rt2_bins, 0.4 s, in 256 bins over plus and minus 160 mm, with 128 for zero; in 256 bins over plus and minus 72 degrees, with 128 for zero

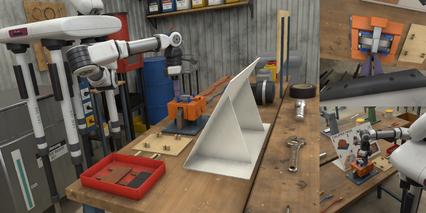R 623 3 137, 1 0 -100, 36 -93 0, 9. Base. Camera 1108 -961 400, -49 82 -28, 87 49 -11

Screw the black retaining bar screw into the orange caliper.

0 128 128 128 128 128 37 254 128 128 128
